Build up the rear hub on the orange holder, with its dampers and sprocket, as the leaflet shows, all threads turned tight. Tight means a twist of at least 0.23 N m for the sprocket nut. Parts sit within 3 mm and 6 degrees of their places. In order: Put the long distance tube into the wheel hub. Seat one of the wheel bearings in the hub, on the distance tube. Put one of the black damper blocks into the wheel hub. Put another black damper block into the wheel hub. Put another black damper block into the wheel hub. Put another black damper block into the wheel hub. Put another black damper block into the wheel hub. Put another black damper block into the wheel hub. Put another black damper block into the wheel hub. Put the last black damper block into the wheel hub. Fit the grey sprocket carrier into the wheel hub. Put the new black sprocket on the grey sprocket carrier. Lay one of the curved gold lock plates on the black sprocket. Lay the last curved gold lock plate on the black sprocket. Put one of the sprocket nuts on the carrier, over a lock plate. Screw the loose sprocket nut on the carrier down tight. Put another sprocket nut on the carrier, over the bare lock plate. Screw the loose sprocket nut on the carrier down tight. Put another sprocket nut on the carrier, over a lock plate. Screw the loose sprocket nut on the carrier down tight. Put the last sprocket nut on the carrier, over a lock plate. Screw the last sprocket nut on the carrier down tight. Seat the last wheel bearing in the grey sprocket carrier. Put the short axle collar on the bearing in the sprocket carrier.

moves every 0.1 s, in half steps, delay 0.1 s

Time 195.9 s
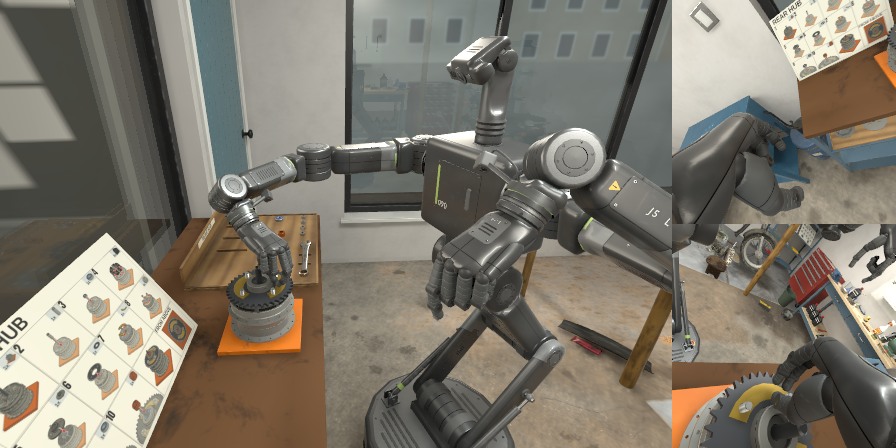C526 R466619425507599486583486446009t515536624i524560625m506560625r490540565l478540556e484573504 L542581352500600501592500538033t515486624i515420625m506457574r490460566l479461560e629571337

Rr500500501
Rt499494501r500500501
Rl500500501
Rt499493502
Rl501500501
R499498503t499493502
R499490503
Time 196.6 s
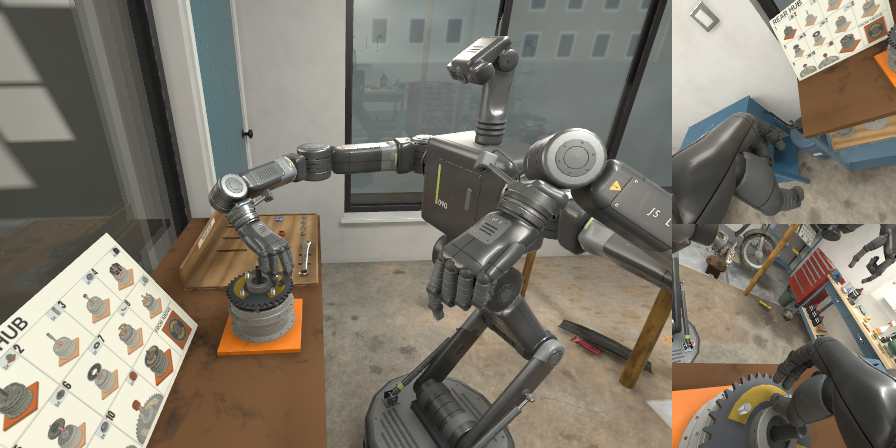C526 R466619425507599486583486446011t515535624i524561625m506561625r490540566l479540559e484573504 L542581352500600501592500538033t515486624i515420625m506457574r490460566l479461560e629571337

R499476503t499493501
R499454503t499493501
R501440502t499497500
R503446501t500503499e502466495
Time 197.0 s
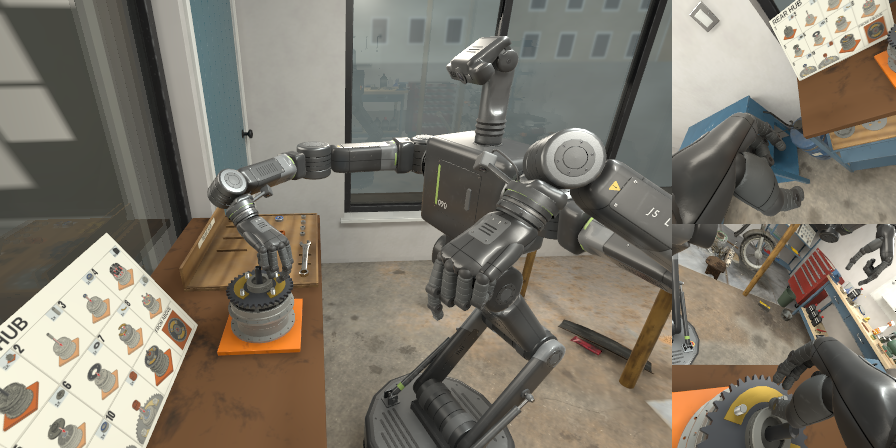C526 R466613425507599486583486446018t515528625i524561625m506561625r490540566l479540559e484570504 L542581352500600501592500538033t515486624i515420625m506457574r490460566l479461560e629571337

R504462503t500505499e502476499
R501480502
hold
R499496503
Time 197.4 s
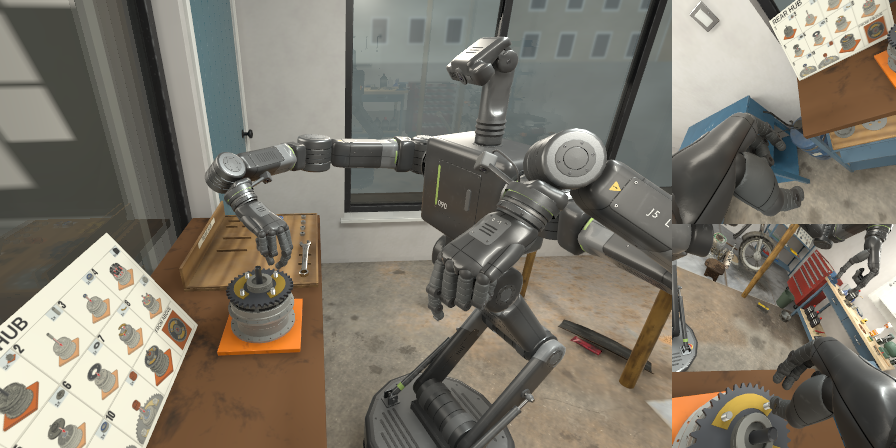C526 R466607425507599486583486446014t515532624i524561625m506561625r490540566l479540559e484567504 L542581352500600501592500538033t515486624i515420625m506457574r490460566l479461560e629571337

hold
hold
Rt500499501i500502501
Rt500490502i499513503m499493494
Rt500474502i497529502m499482476
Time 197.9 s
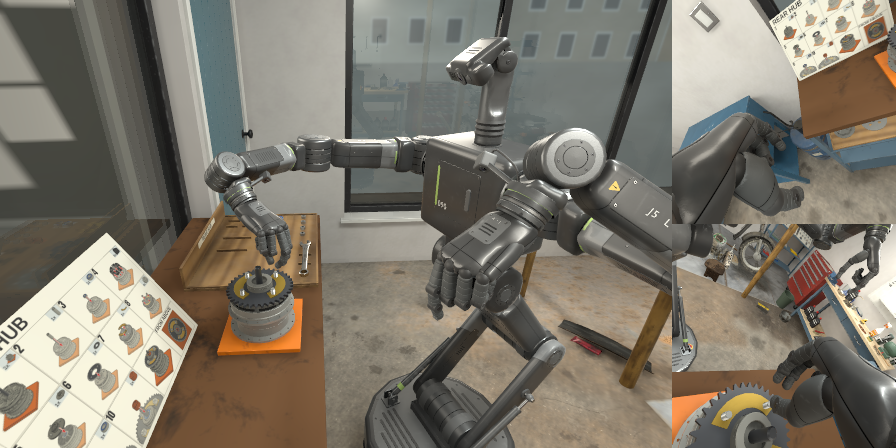C526 R466607425507599486583486446015t515531625i524562626m506560625r490540566l479540559e484567504 L542581352500600501592500538033t515486624i515420625m506457574r490460566l479461560e629571337

Rt500463499i493537498m499485461
Rt501467496i494530495m501494462
Rt501480496i495516496m501499478
Rm501499491
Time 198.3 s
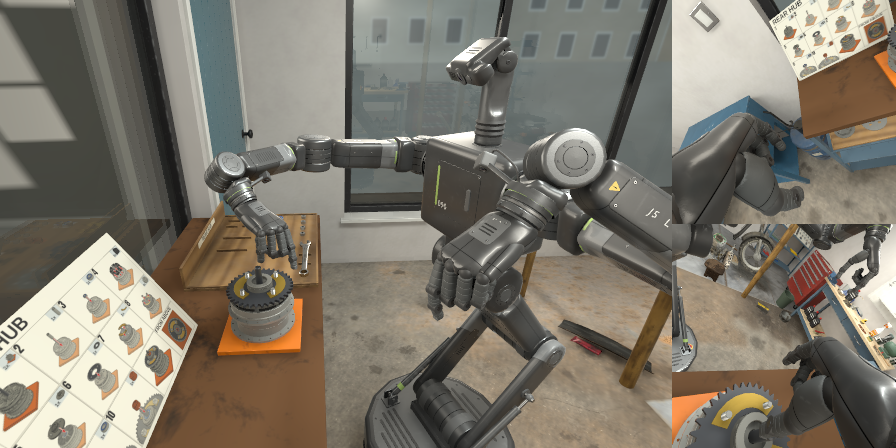C526 R466607425507599486583486446065t515493624i517602625m506544581r490540566l479540559e484567504 L542581352500600501592500538033t515486624i515420625m506457574r490460566l479461560e629571337

Rm500500495
hold
R500498509t499510501i499495501
R495498521t500515501i500490501
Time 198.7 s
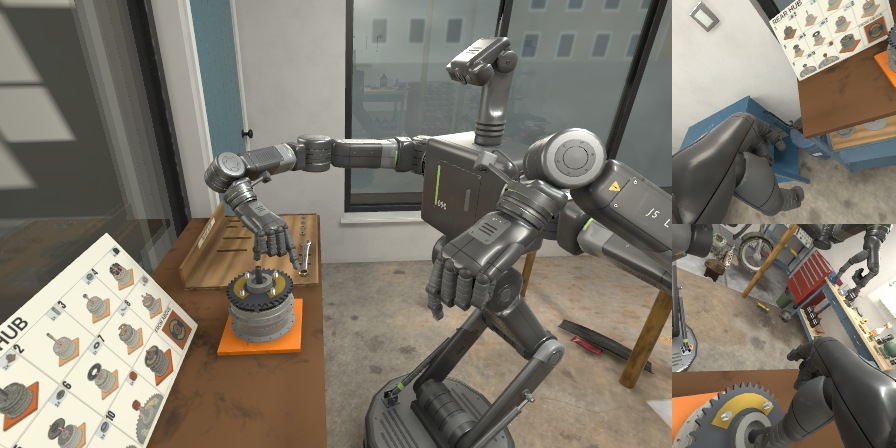C526 R466607425507599486583486446071t515489623i516605624m506544575r490540566l479540559e484567504 L542581352500600501592500538033t515486624i515420625m506457574r490460566l479461560e629571337

R487496545500504500500t500515497i500488501
R476496572500508500500t500513491i500487495
R470498600501518502500t501513484i500487488e494496599
R469502616503528501500t501510486i501487483e504494623
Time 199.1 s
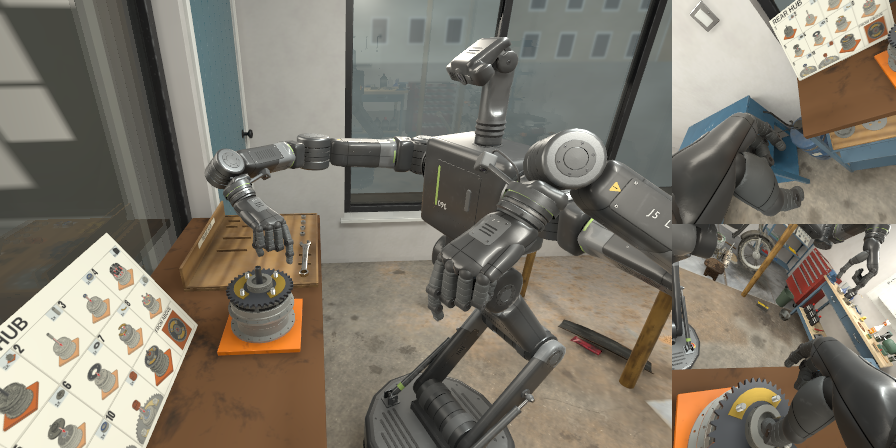C526 R462607435507599486581486443042t515509618i515587622m506544574r490540566l479540559e483567517 L542581351500600501592500538033t515486624i515420625m506457574r490460566l479461560e629571337

R476506626503540501500t501511491i501490488e510496640
R489516629503546501500t501510497i501490495e527502652
R501524627504548500500t500502500i500499499 Le500504500
R508520623503548501500t500502499i501497499m500500498r500500498l500500499
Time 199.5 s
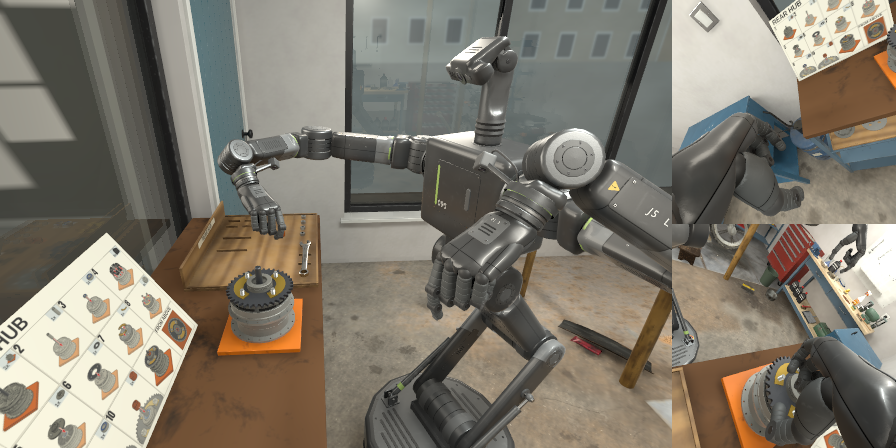C526 R458609459502599487562489422021t517522606i517573608m506544574r490540566l479540559e487567546 L542581352500600501592500538033t515486624i515420625m506457574r490460566l479461560e630570337

R512532626504550498500t500499500i501496500m500499500r500501500l500499500
R511528624504550498500t500502500r500500501
R510530623504550498500t500503500m500500501r500500501l500500501e583504613
R510530623504550498500t500502499i500498499
